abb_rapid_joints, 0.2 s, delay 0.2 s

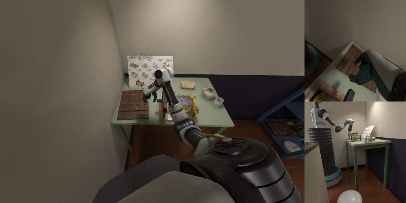R joints 30 17 99 55 -110 -48, 488 -224 1020, -4 -1 -100, 33 94 -2, 24, tips 15 20 124, 15 74 126, 7 44 74, -10 40 66, -21 40 59. Torso joints 448. Base. Head -26 49. Camera 63 -38 1548, 59 -29 -75, -43 -90 0
MoveAbsJ [29.8,17.3,99.0,54.8,-110.2,-48.4], vmax, fine, tool0;
g_MoveTo 24.0;
Set_thumb [14.8,20.0,124.4];
Set_index [14.8,74.2,125.8];
Set_middle [6.5,43.9,74.4];
Set_ring [-9.7,39.9,66.0];
Set_little [-21.5,39.5,59.3];
Set_torso [447.7];
Set_base [0.0,0.0,0.0];
Set_head [-25.7,48.6];

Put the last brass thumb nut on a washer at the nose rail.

MoveAbsJ [36.0,4.2,79.3,37.1,-98.0,-56.4], vmax, fine, tool0;
g_MoveTo 24.3;
Set_thumb [14.9,20.0,124.3];
Set_index [14.6,74.2,125.6];
Set_middle [6.5,43.9,74.5];
Set_ring [-9.8,39.8,66.0];
Set_little [-21.2,39.5,58.6];
Set_base [0.1,0.1,0.0];
